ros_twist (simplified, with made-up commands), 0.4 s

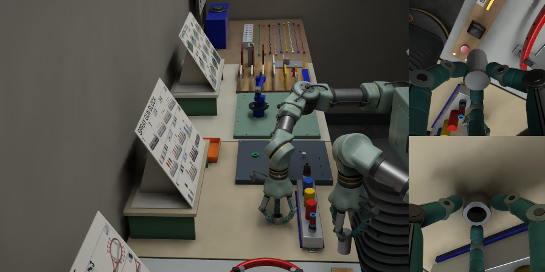R 512 106 4, 1 0 -100, -91 -42 -1, 41, tips 0 -28 147, 25 14 147, -25 14 147. L 380 422 172, 0 0 -100, 57 82 0, 26, tips 0 21 146, 18 -10 146, -18 -10 146. Base. Camera 693 1539 1037, 2 -89 -46, -100 0 -5

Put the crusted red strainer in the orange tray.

right_twist: {linear: {x: -0.050, y: 0.064, z: 0.140}, angular: {x: 0.00, y: 0.00, z: -0.34}}
right_gripper: {position: 0.042}
right_thumb: {thumb_x: 0.000, thumb_y: -0.003, thumb_z: 0.000}
right_index: {index_x: 0.000, index_y: 0.000, index_z: 0.000}
right_middle: {middle_x: 0.000, middle_y: 0.000, middle_z: 0.000}
left_twist: {linear: {x: 0.000, y: 0.000, z: 0.000}, angular: {x: 0.00, y: 0.00, z: 0.00}}
left_gripper: {position: 0.012}
left_thumb: {thumb_x: 0.000, thumb_y: 0.000, thumb_z: 0.000}
left_index: {index_x: 0.000, index_y: 0.000, index_z: 0.000}
left_middle: {middle_x: 0.000, middle_y: 0.000, middle_z: 0.000}
cmd_vel: {linear: {x: 0.000, y: 0.000}, angular: {z: 0.000}}
